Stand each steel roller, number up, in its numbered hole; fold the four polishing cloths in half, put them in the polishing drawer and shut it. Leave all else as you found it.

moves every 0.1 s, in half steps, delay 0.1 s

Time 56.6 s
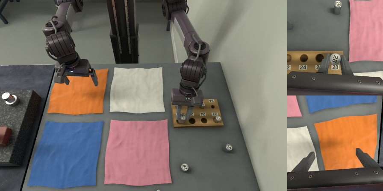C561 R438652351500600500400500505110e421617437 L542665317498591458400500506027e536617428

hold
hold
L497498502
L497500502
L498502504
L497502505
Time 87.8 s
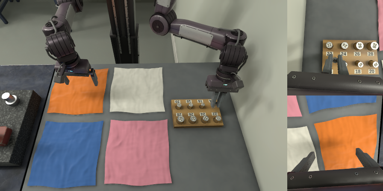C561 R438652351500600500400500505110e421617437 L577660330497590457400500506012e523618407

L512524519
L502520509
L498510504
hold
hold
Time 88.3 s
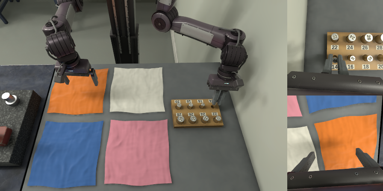C561 R438652351500600500400500505110e421617437 L580666334497591458400499506012e525619413

hold
hold
L498498501
L497498500
hold
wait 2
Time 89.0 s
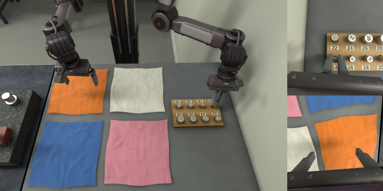C561 R438652351500600500400500505110e421617437 L580666334497591458400500506012e525619413

hold
L497500502
L497502502
L498502501
L498504501
L500506503
L500506503
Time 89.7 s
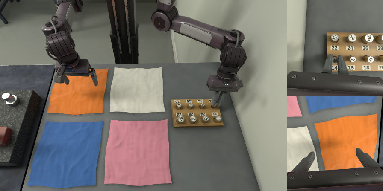C561 R438652351500600500400500505110e421617437 L580667333497591458400500506012e525619414

L498506501
L497508502
L497510502
L498508501
L500508503
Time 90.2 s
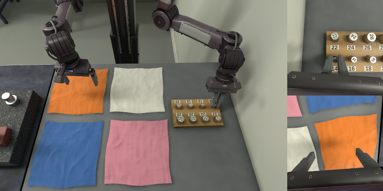C561 R438652351500600500400500505110e421617437 L580670333497591458400500506012e525619416

L500508503
L497506502
L497506502
L497506502
L500504503
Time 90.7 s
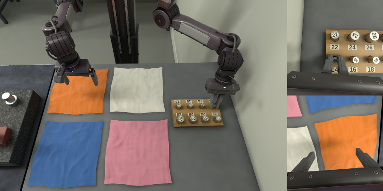C561 R438652351500600500400500505110e421617437 L580672333497591458400500506012e526619418

L500506503
L500498500500500500500
L498498501
hold
hold
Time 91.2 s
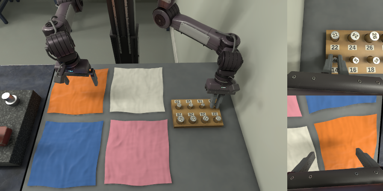C561 R438652351500600500400500505110e421617437 L580672333497590457400500506012e526619418

hold
hold
L500498503500500500515
hold
hold
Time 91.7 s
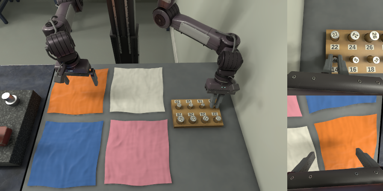C561 R438652351500600500400500505110e421617437 L580672333497590457400500506012e526619418

hold
hold
L497496502
hold
hold
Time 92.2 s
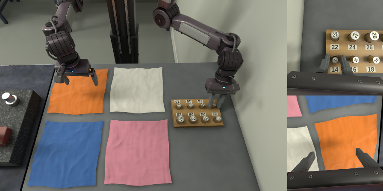C561 R438652351500600500400500505110e421617437 L580672334497590457400500506027e526619418

hold
hold
L498500501
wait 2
L500486503
L498472504502500499503
L497458505
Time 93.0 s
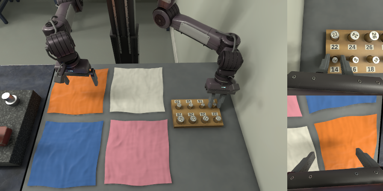C561 R438652351500600500400500505110e421617437 L580671334497590457400500506027e526619418

L495452507502502499500
L497468505e516500488
L497490502500500500503e545500531
L500498503e559498550
Le562494550
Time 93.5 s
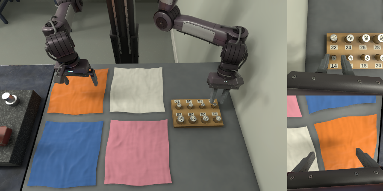C561 R438652351500600500400500505110e421617437 L579663334498591458400501506030e529619416

Le564488549
Le567482547
Le567478544
Le569472540
Le571466536
